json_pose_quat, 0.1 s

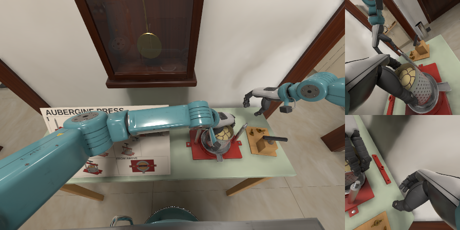R 522 -360 153, 0 0 -100, 90 44 0, 38, tips 15 20 125, 21 73 125, 4 74 125. L 430 -207 125, 7 -13 -99, -47 87 -15, 94, tips 15 7 125, 21 -105 125, 4 -100 126. Base. Head -2 52. Camera 149 -3 602, 62 -2 -79, -4 -100 0
{"right": {"position": [0.522, -0.360, 0.153], "rotation": [0.001, 0.530, 0.848, 0.000], "gripper": 0.038, "thumb": [0.015, 0.020, 0.125], "index": [0.021, 0.073, 0.125], "middle": [0.004, 0.074, 0.125]}, "left": {"position": [0.430, -0.207, 0.125], "rotation": [0.019, -0.246, 0.966, -0.074], "gripper": 0.094, "thumb": [0.015, 0.007, 0.125], "index": [0.021, -0.105, 0.125], "middle": [0.004, -0.100, 0.126]}, "base": [0.000, 0.000, 0.000], "head": [-0.036, 0.906]}

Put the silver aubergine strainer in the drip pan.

{"right": {"position": [0.522, -0.359, 0.153], "index": [0.022, 0.074, 0.126], "middle": [0.004, 0.073, 0.126]}, "left": {"position": [0.434, -0.207, 0.120], "rotation": [0.021, -0.252, 0.965, -0.073], "gripper": 0.079, "thumb": [0.015, -0.017, 0.128], "index": [0.020, -0.086, 0.128], "middle": [0.005, -0.088, 0.125]}}
